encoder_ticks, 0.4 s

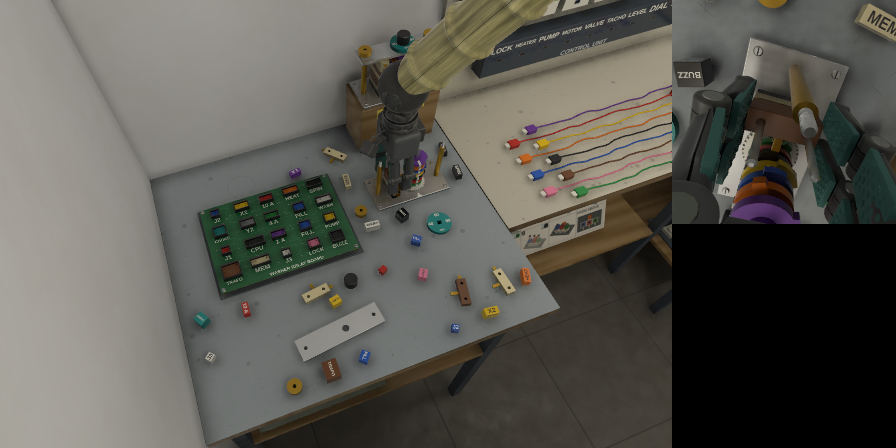R joints 129 11 4 99 -19 -32 126, 767 -280 879, 0 0 -100, 90 -43 0, 51. Torso joints 657. Base. Camera 396 246 1679, 39 -38 -84, -71 -70 -2
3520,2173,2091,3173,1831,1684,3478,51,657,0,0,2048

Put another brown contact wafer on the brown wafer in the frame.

3520,2173,2091,3172,1831,1683,3478,66,657,0,0,2048
